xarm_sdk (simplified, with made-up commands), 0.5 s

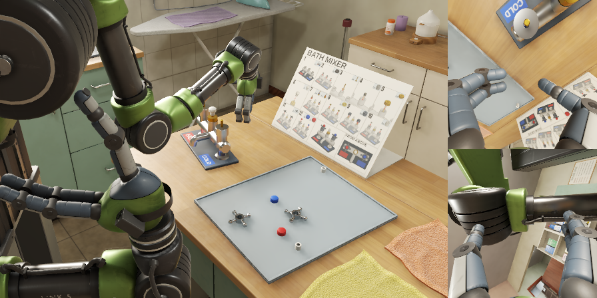R 76 -219 1404, -72 3 69, -69 2 -72, 126, tips 0 -75 146, 12 74 147, -12 74 147. L 424 538 1020, 0 0 -100, 36 93 -1, 46, tips 0 32 130, 12 -31 131, -12 -31 131. Base. Camera 220 -660 1666, 10 84 -53, 99 -11 0
right.set_servo_cartesian([76.0, -219.5, 1404.2, -46.1, 0.2, 87.9])
right.set_gripper_position(850)
right.move_thumb(0.0, -74.9, 145.6)
right.move_index(11.5, 73.7, 146.7)
right.move_middle(-11.5, 73.7, 146.7)
left.set_servo_cartesian([423.8, 538.3, 1020.4, -179.7, 0.0, 158.7])
left.set_gripper_position(313)
left.move_thumb(0.0, 32.2, 129.6)
left.move_index(11.5, -31.4, 130.5)
left.move_middle(-11.5, -31.2, 130.6)
base.move(0.0, 0.0, 0.0)

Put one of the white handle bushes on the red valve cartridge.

right.set_servo_cartesian([76.6, -219.4, 1404.2, -46.0, 0.2, 87.9])
right.move_index(11.5, 73.6, 146.8)
right.move_middle(-11.5, 73.6, 146.8)
left.set_servo_cartesian([552.7, 488.8, 991.1, -179.7, 0.1, 152.2])
left.set_gripper_position(314)
left.move_thumb(0.0, 32.4, 129.6)
left.move_index(11.5, -31.6, 130.5)
left.move_middle(-11.5, -31.3, 130.5)
base.move(0.0, -0.1, 0.0)
